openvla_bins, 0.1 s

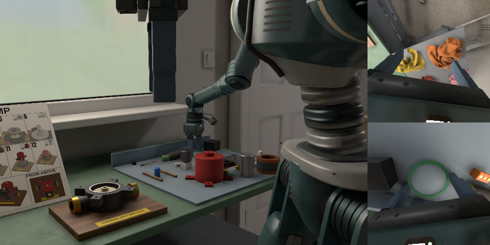R 45 117 1493, 0 98 17, -34 16 -93, 93. L -26 -41 399, 0 99 17, 12 17 -98, 110. Base. Camera 393, 0 -99 -17

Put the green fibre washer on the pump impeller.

128 121 123 128 126 128 204 128 128 128 128 128 128 255 128 128 128
